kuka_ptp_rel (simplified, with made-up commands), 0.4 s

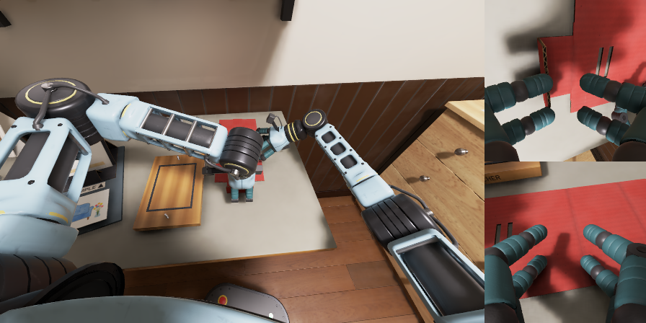R joints 59 6 -49 52 96 -72 20, 561 86 30, -9 84 -54, 99 11 0, 34, tips 19 -25 131, 19 25 131, -19 25 131, -19 -29 132. L joints 98 34 -101 126 -108 87 108, 407 87 39, 34 9 -94, 90 25 35, 21, tips 19 19 109, 19 -18 108, -19 -17 108, -19 19 109. Torso joints 675. Base. Head 13 50. Camera 123 17 472, 63 15 -76, 23 -97 0

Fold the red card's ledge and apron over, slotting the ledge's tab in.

R: PTP_REL {A1 0.00, A2 0.24, A3 0.00, A4 0.75, A5 -0.09, A6 -0.02, A7 0.58}
R: GRIP(34.7)
R: SET_ring({ring_x 0.0, ring_y 1.9, ring_z 0.0})
L: PTP_REL {A1 -1.51, A2 0.58, A3 0.10, A4 -2.27, A5 2.42, A6 -1.24, A7 -3.09}
L: GRIP(24.1)
L: SET_thumb({thumb_x 0.0, thumb_y -1.0, thumb_z 0.1})
L: SET_index({index_x 0.0, index_y 2.8, index_z -1.1})
L: SET_middle({middle_x 0.0, middle_y 2.8, middle_z -1.2})
L: SET_ring({ring_x 0.0, ring_y -1.1, ring_z 0.1})
